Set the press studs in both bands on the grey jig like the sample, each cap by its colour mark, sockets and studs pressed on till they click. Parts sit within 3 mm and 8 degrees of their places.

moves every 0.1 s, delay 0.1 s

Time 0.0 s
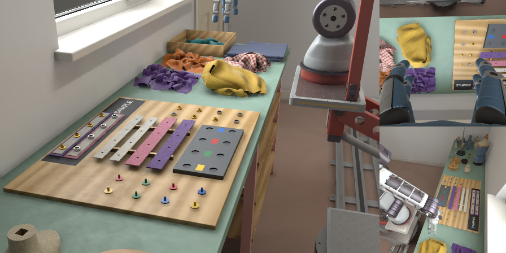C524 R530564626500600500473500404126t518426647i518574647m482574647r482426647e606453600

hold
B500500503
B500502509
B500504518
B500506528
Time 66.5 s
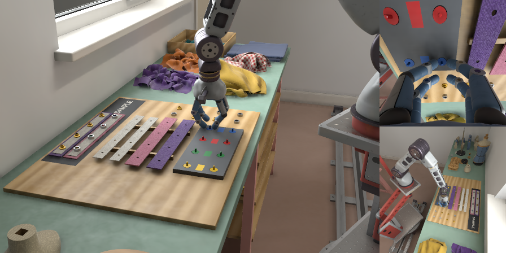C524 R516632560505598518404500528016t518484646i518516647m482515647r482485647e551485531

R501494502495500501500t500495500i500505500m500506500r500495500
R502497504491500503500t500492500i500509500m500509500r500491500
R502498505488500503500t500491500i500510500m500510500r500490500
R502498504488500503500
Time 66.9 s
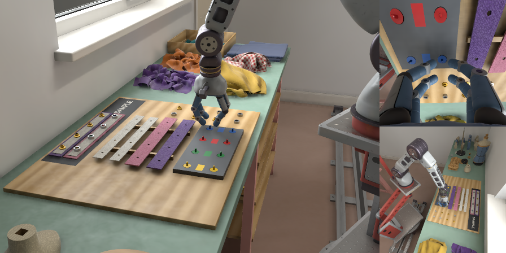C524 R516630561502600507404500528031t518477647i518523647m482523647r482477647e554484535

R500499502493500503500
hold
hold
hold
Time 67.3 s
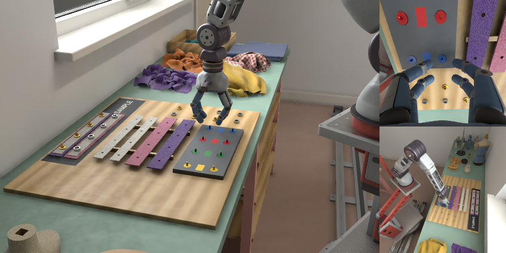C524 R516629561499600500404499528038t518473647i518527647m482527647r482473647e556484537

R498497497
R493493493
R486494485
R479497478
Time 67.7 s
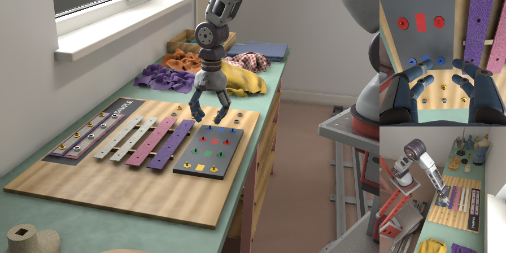C524 R512627557500600500404500528038t518473647i518527647m482527647r482473647e555483535

R471499471
R466500467
R466501465
R468500467
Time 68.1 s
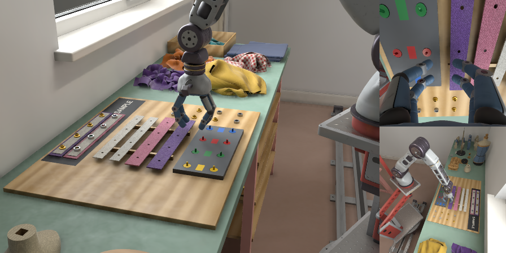C524 R499627544500600501404500528038t518473647i518527647m482527647r482473647e548486526

R473500472
R478501478
R485502485
R491503491
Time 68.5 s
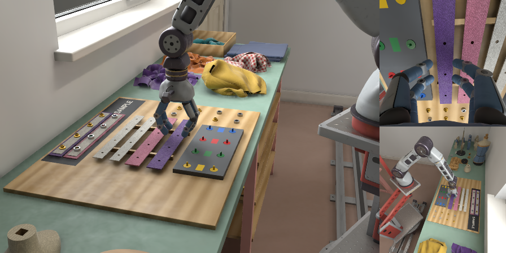C524 R489628534500600501404500528038t518473647i518527647m482527647r482473647e543488519

hold
hold
hold
R500500500
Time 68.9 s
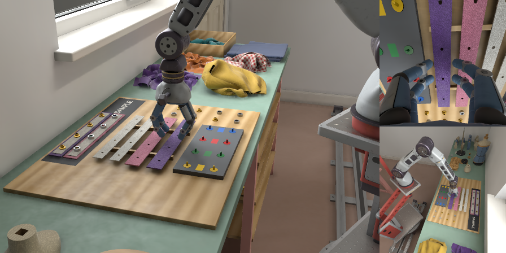C524 R489628533500600500404499528038t518473647i518527647m482527647r482473647e542489519

R500501500
R500506500
R500511500500499500500
R500511500
R501509500t500502500i500498500m500498500r500502500
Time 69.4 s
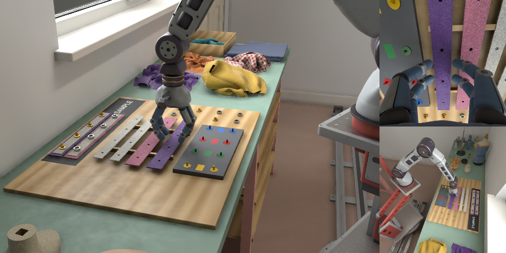C524 R489632533500600500404500527038t518473647i518527647m482527647r482473647e541491519

R500505500t500505500i500495500m500495500r500505500
R500503500r500505500
Rt500505500i500495500m500495500r500505500
Rt500501500i500498500m500498500r500502500
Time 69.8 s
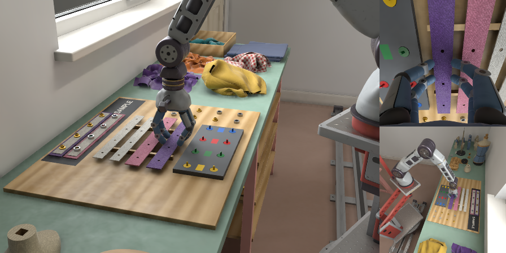C524 R489633533499600500404499527031t518477647i518524647m482524647r482477647e540492520

Rt500505498i500492497m500492497r500508497
Rt500506498i500491497m500491497r500509497
Rt500507498i500490497m500490497r500510497
Rt500505499i500491498m500491498r500510498
R500501500t500505499i500490497m500490497r500511497
R500498500t500506498i500489496m500488496r500513496
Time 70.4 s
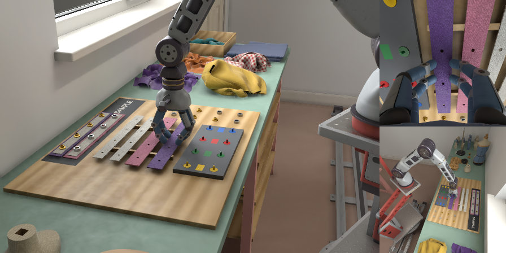C524 R488633533500600500404500527024t518481646i518521646m482521646r482479646e540492519

R501495500t500507498i500487496m500487496r500514496
R501491500t500508497i500486495m500486495r500515495
R502489500t500509497i500485495m500485495r500517494
R509488497i500485495m500485495
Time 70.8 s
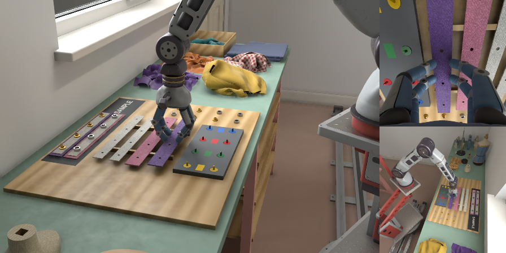C524 R489630533499600500404499527024t518481646i518520646m482521646r482478647e542490519

R518489495
R526492492
R531497491
R529500491500501499500
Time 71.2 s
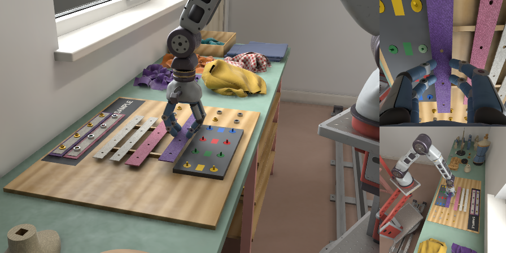C524 R499626530499600500404499527024t518481646i518520646m482521646r482478647e548483517

R523502494
R514504496
R507504498
R503503499
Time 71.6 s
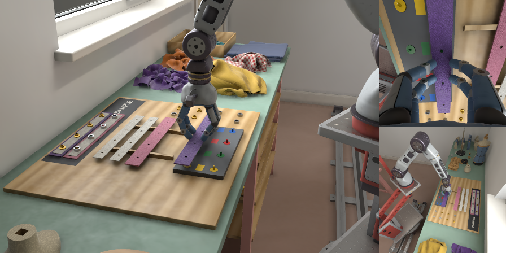C524 R506628528500600500404500528024t518481646i518520646m482521646r482478647e549482517

hold
hold
hold
R499503500
R499506501
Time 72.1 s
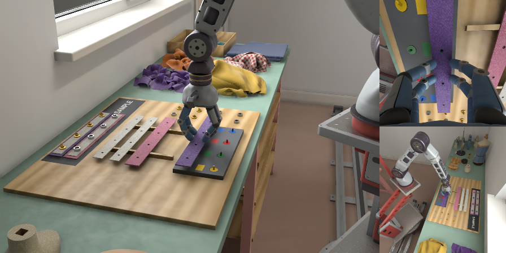C524 R507628528500600500404500528024t518481646i518520646m482521646r482478647e549482517

R499507501
R500505500
R500505500
R500505500
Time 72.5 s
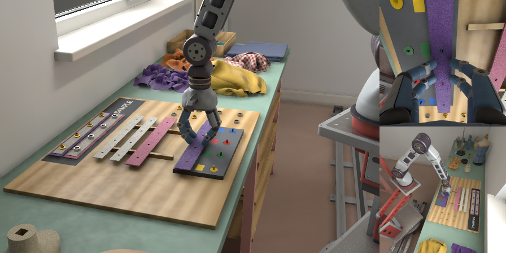C524 R507631528500600500404500528024t518481646i518520646m482521646r482478647e547484517

R500504500t500505498i500490497m500490497r500512496
R500504500t500498500i500499499m500499499r500502499
Rt500493500i500506500m500506500r500495500
Rt500492501i500507501m500507501r500494500
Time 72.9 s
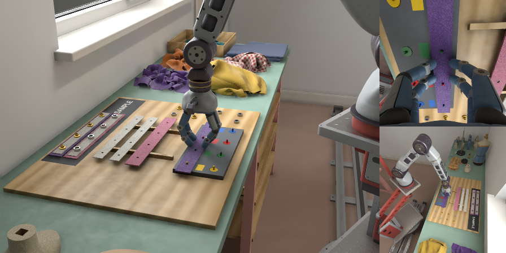C524 R507633528500600500404500528029t518477646i518522646m482522646r482477646e546485518

Ri500507501m500507501
Rm500503500r500497500
Ri500501500m500501500
R500497500
R500493500
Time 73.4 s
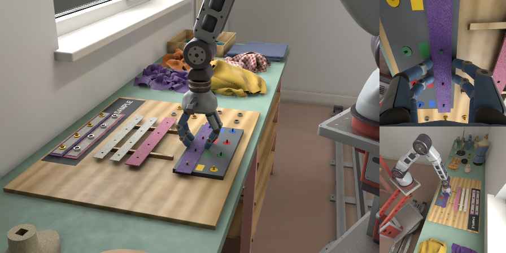C524 R506632528500600500404500528038t518473647i518527647m482527647r482473646e546485518

R498490500
R494489501
R485491504
R476495507
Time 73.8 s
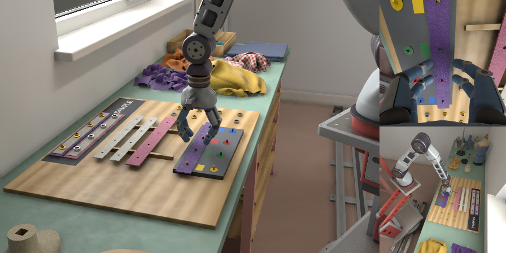C524 R505628529500600500404500528038t518473647i518527647m482527647r482473646e548483517

R467498510
R460499512
R458500512
R460500511
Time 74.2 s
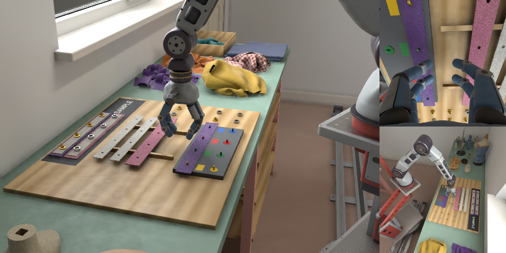C524 R489627533500600500404500528038t518473647i518527647m482527647r482473646e542489519

R467500510
R474501508
R482502505
R490503502
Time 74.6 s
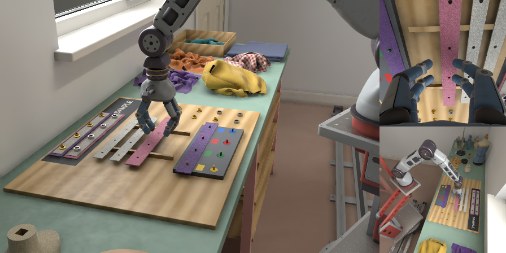C524 R476628537501600500404500528038t518473647i518527647m482527647r482473646e537496520

R496502501
hold
hold
R500500500
R500501500
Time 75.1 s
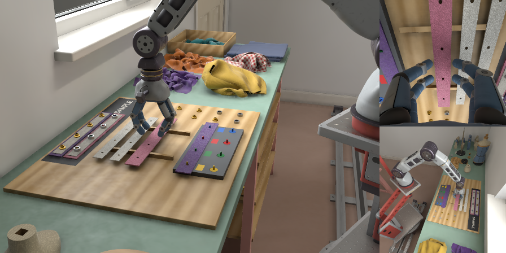C524 R474628537500600500404500528038t518473647i518527647m482527647r482473646e537497521

R500506500
R500511500500499500500
R500511500
R500509500t500502500i500498500m500498500r500501500
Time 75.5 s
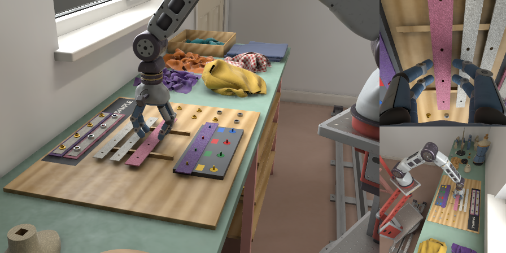C524 R474632537500600500404500527038t518473647i518527647m482527647r482473646e535499521

R500505500t500506500i500495500m500495500r500505500
R500502500m500495500
Rt500506500i500495500m500495500r500505500
R500501500t500500499i500500499m500498500r500505500
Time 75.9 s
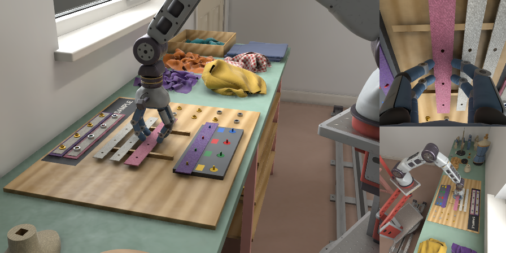C524 R474633537500600500404500527031t518477647i518524647m482523647r482477647e535500521

Rt500504499i500495499m500496499r500504499
Rt500508497i500490497m500490497r500509497
hold
Rt500507498i500490497m500490497r500509497
R501501500t500506498i500490497m500490497r500510497
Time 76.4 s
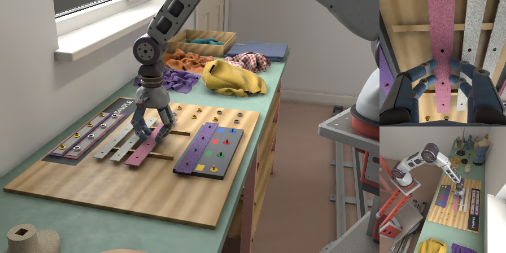C524 R474633537500600500404500527024t518482646i518521646m482521646r482478646e535500521

R501498500t500507498i500488497m500488497r500512497
R501494500t500508498i500487496m500487496r500513496
R501489499t500509497i500486495m500486495r500515495
R504487498t500510496i500485494m500485494r500516494
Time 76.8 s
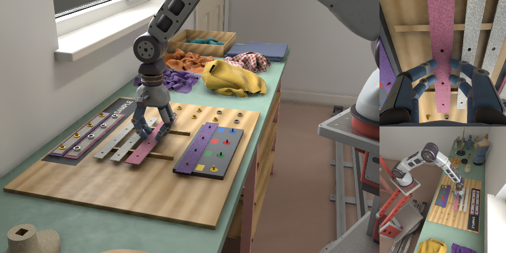C524 R475630537500600500404500527023t518482646i518521646m482520646r482478646e536498521

R515488496
R527490493
R540494489
R549498486
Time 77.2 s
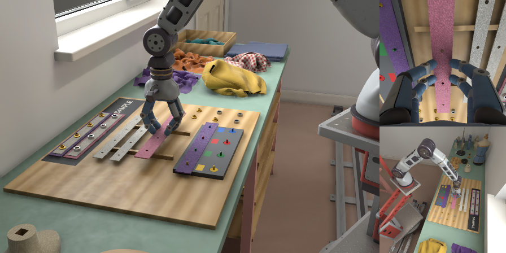C524 R486626534500600500404500527024t518481646i518521646m482520646r482478646e542489519

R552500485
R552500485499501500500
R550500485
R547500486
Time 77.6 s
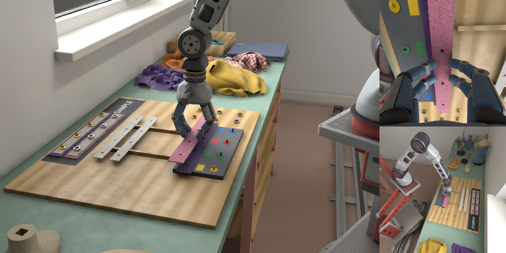C524 R511626527499600500404499528024t518481646i518521646m482520646r482478646e551480517

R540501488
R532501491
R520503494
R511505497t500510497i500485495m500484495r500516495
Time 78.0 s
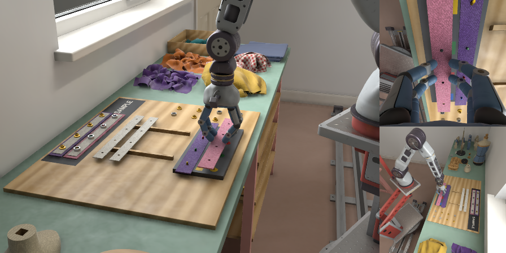C524 R522627524499600500404499528005t518489643i518510642m482510642r482490642e555476515

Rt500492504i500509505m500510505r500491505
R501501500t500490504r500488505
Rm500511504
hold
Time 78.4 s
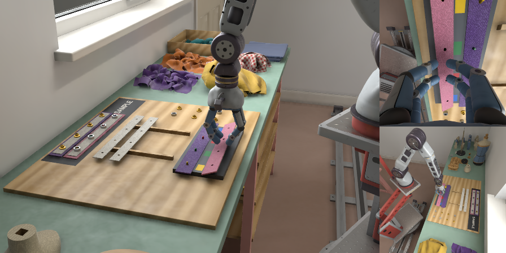C524 R523628523500600500404500528020t518482646i518518647m482518647r482482646e555477515

hold
R498499500498499494500t500497500i500504500m500503500r500497500
R496498501496498487500t500494500i500507500m500507500r500494500
R493498502496498485500t500492500i500508500m500508500r500493500
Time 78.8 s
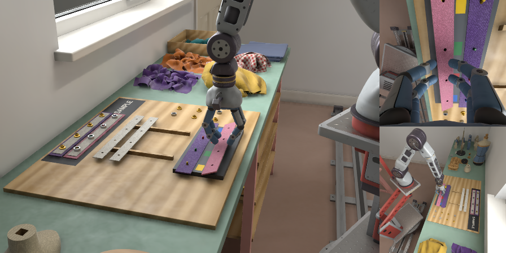C524 R523628523509600497404510526027t518479646i518521647m482521647r482479646e553478516

R493497501496499485500
R494497501496499484500
R496498501496498485500
Rr500499500
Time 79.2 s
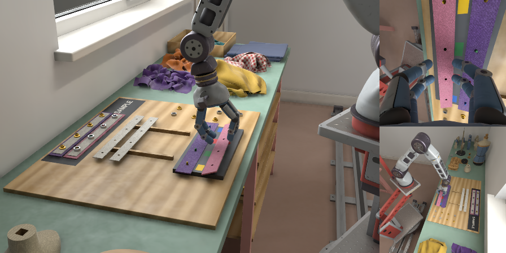C524 R521626524532594491408533523038t518473646i518527647m482527647r482474646e546485517

R499500500499500497500
hold
R500501500500500500500
hold
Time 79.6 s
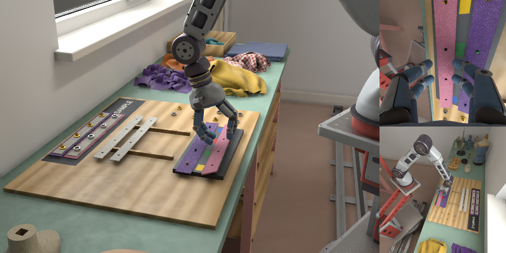C524 R521626524534594491409535522038t518473646i518527647m482527647r482473646e545486518

hold
R500505500500500502500
R500510500500500504500
R500510500
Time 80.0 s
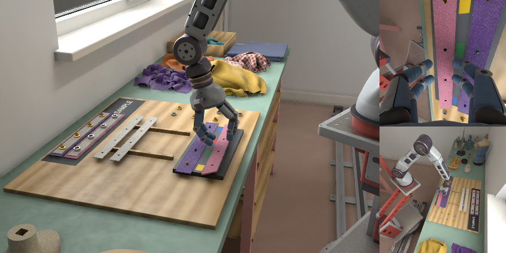C524 R521629524531595491408533522038t518473646i518527647m482527647r482473646e545486518

R500508500t500501500i500498500m500498500r500501500
R499506500t500504500i500495500m500495500r500504500
Ri500495500m500495500
Rt500504500i500495500m500495500r500504500
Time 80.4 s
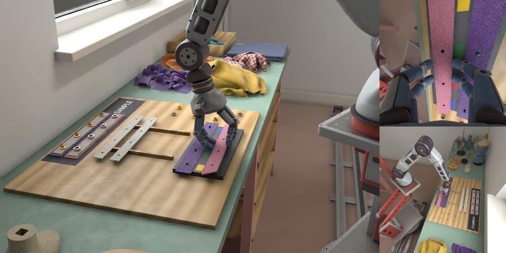C524 R521631524531595491408532522032t518476646i518523647m482523647r482476646e544488518

Rt500504500i500496500m500496500r500504500
Rt500501500i500499500m500499500r500501500
Rt500504499i500492498m500493498r500507498
Rt500506498i500488496m500489496r500511497
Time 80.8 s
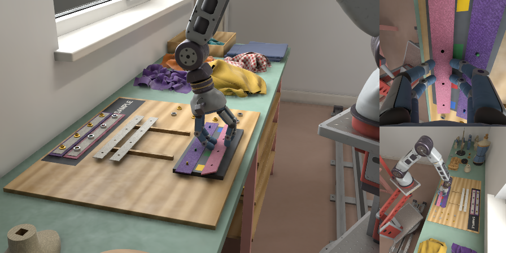C524 R520631524531595491408532522025t518480646i518520647m482520647r482478646e544488518

Rt500507498i500487496m500488496r500511497
Rt500506498i500488496m500487496r500513496
R501499500t500507497i500486495m500486495r500514495
R501496500t500508497i500485494m500485494r500516494
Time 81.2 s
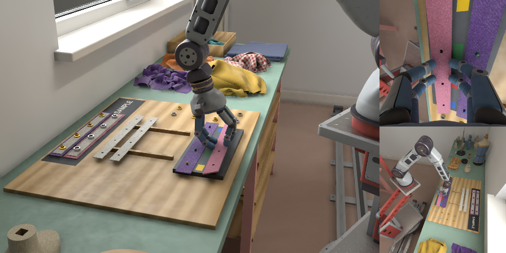C524 R521630524531595491408532522024t518480646i518519646m482520646r482478646e544487518

R500493500501500503500t500509497i500484494m500484494r500517494
R500492500503501508500
R504492499504502512500
R509495498504502514500
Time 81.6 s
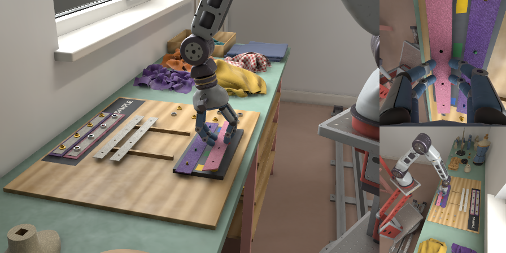C524 R521627523518598495405518525023t518480646i518519646m482520646r482478646e549482517

R510498498504502514500
R506502499504502513500
R503503499504501511500
hold
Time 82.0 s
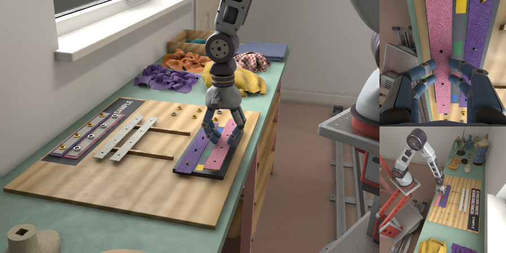C524 R523628523501600500404501528023t518480646i518519646m482520646r482478646e554477515

R500500500
hold
hold
R499503500
R499506500500501500500
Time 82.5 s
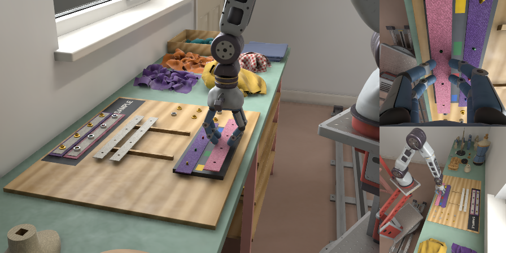C524 R523628523500600500404500527023t518480646i518519646m482520646r482478646e554477515

R499506500
R500505500
R500505500
R500505500i500485494m500485494r500516494
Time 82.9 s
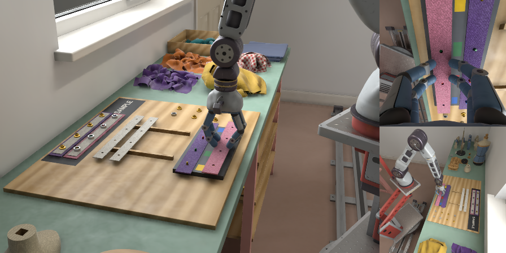C524 R523631523500600500404500528023t518480646i518519646m482520646r482478646e552479516

R500505500t500505498i500490496m500490496r500512496
R500504500t500498500i500500499m500500499r500503499
R500502500t500494501i500507500m500507500r500496500
Rt500493501i500508501m500508501r500495500
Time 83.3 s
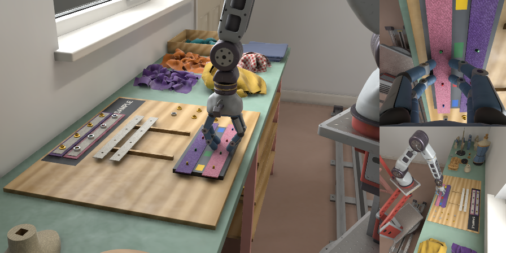C524 R523633523500600500404500528024t518479646i518520646m482520646r482477646e551480516

Ri500508501
Ri500504500
Ri500501500m500501500r500499500
R500497500
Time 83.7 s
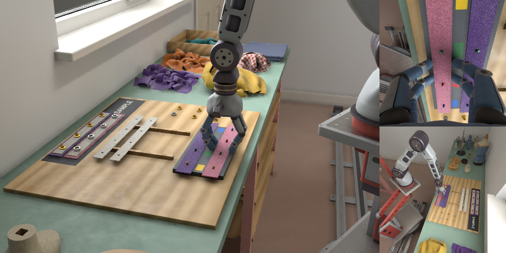C524 R523633523500600500404500528038t518473647i518527647m482527647r482473646e551480516

R500493500t500502500i500498500m500497500r500501500
R497490501t500505500i500495500m500494500r500505500
R492489502t500505500i500495500
R482492505i500496500r500505500
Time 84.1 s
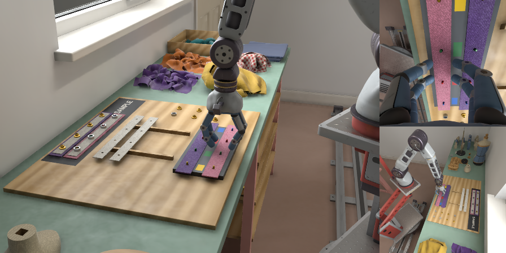C524 R522630524500600500404500528033t518476647i518525647m482524647r482475646e553478515

R471496509t500504499i500494499m500494498r500505499
R459499512t500501500i500499500m500499500r500501500
R451499514m500501500
R448500515
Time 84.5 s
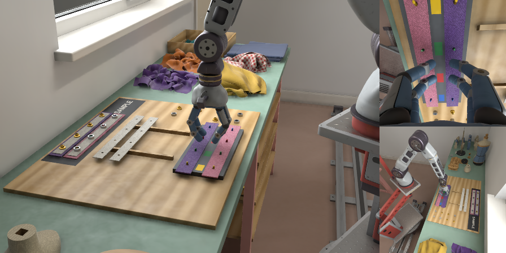C524 R507628528500600500404500528025t518480646i518520646m482520646r482479646e549482517

R448500515t500499500
R449500515500499501500
R449500515
R450500514
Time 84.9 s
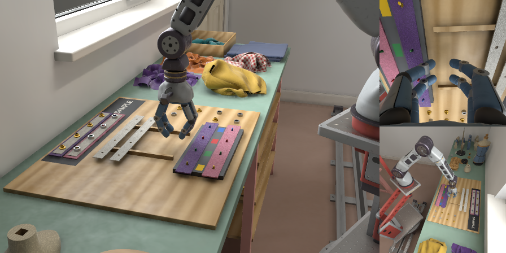C524 R482628535500600500404500527027t518478647i518521647m482522647r482479646e540492520

R453500513
R461500511
R469501509
R479502506
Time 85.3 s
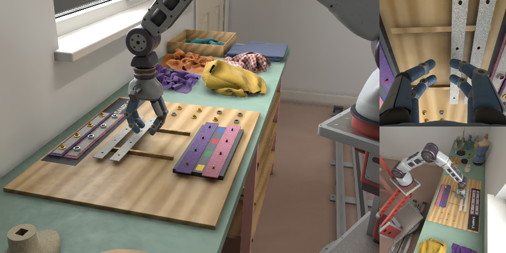C524 R466628539500600500404500527027t518478647i518521647m482522647r482479646e533502522

R487503504
hold
R498501500
hold
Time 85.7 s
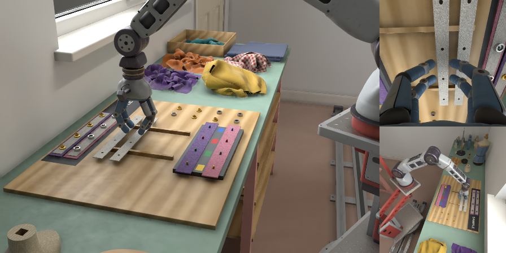C524 R461628541500600500404500527027t518478647i518521647m482522647r482479646e531505522

R500500500
R501501500
R500506500
R500511500
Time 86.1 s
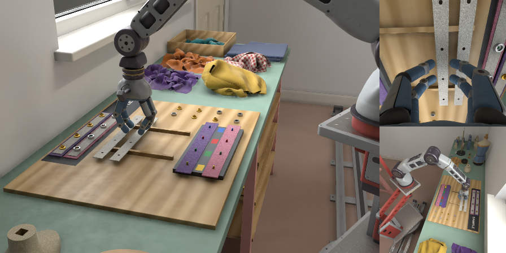C524 R461629541499600500404499527027t518478647i518521647m482522647r482479646e531506522

R500511500
R500509500t500502500i500498500m500498500r500501500
R500505500t500505500i500495500m500495500r500504500
R500502500
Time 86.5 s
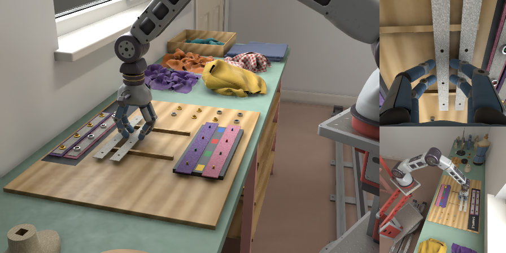C524 R461633541500600500404500527026t518479647i518521647m482521647r482479646e530508523

Rt500505500i500495500m500495500r500504500
R500501500t500500499i500500499m500498500r500504500
Rt500503498i500495498m500495498r500504498
Rt500506498i500491497m500491497r500508497
hold
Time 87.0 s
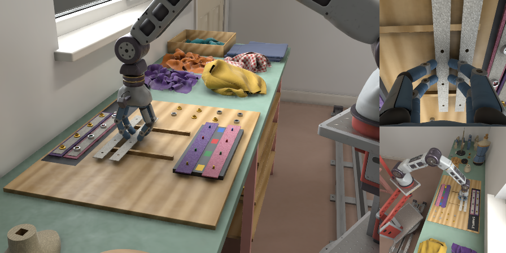C524 R461633541499600500404499527017t518484646i518516646m482516646r482483646e530508523

Rt500505499i500492498
R500501500t500504498i500492497m500493497r500508497
R500498500i500491497m500491497r500510497
R501495500t500505498i500490496m500490496r500511496
R501490500t500506498i500489496m500489496r500512496
